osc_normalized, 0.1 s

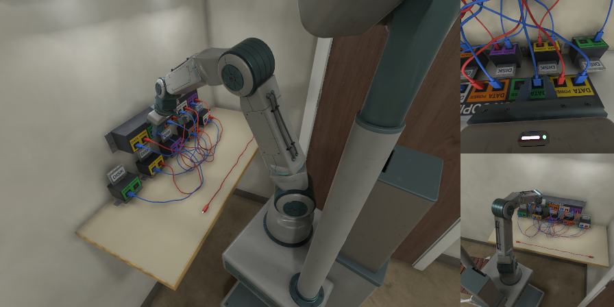R 631 68 205, 48 13 -87, -27 96 -1, 25. Base. Camera -93 442 676, 52 -58 -62, -77 -64 -4

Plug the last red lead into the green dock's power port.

[-0.078, -0.014, 0.021, 0.000, 0.000, 0.078, 0.55, 0.000, 0.000, 0.000]
